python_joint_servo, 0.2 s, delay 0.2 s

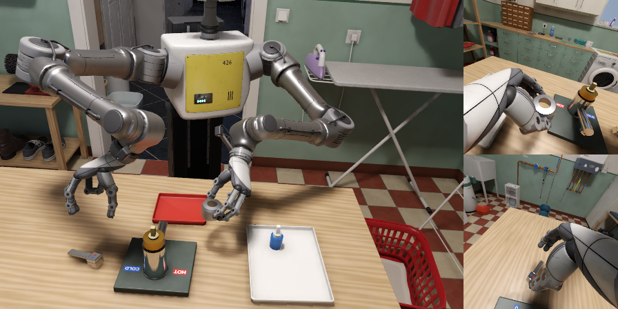R joints 93 77 -93 94 -106 106 -19, 589 -470 183, 30 -17 -94, -53 -85 -1, 72, tips 11 7 134, 26 95 135, 7 95 135, -11 43 71. L joints 67 24 -54 101 -148 68 -73, 616 -176 135, 11 -70 -71, -99 -14 -1, 47, tips 13 -17 134, 26 -80 136, 6 -81 135, -11 -47 60. Torso joints 663. Base. Camera 1333 -454 773, -78 35 -52, 37 93 6
right.servo_j([1.626, 1.341, -1.624, 1.645, -1.845, 1.854, -0.338])
right.gripper.move(0.072)
right.move_thumb(0.011, 0.007, 0.134)
right.move_index(0.026, 0.095, 0.135)
right.move_middle(0.007, 0.095, 0.135)
right.move_ring(-0.011, 0.043, 0.071)
left.servo_j([1.165, 0.418, -0.949, 1.756, -2.590, 1.179, -1.269])
left.gripper.move(0.047)
left.move_thumb(0.013, -0.017, 0.134)
left.move_index(0.026, -0.080, 0.136)
left.move_middle(0.006, -0.081, 0.135)
left.move_ring(-0.011, -0.047, 0.060)
torso.move(0.663)
base.move(0.000, 0.000, 0.000)

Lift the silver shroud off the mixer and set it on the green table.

right.servo_j([1.701, 1.208, -1.736, 1.400, -1.621, 1.918, -0.201])
left.servo_j([1.032, 0.454, -1.007, 1.805, -2.715, 1.131, -1.217])
left.gripper.move(0.033)
left.move_thumb(0.018, -0.068, 0.115)
left.move_index(0.023, -0.053, 0.128)
left.move_middle(0.006, -0.056, 0.126)
left.move_ring(-0.011, -0.046, 0.060)
torso.move(0.664)
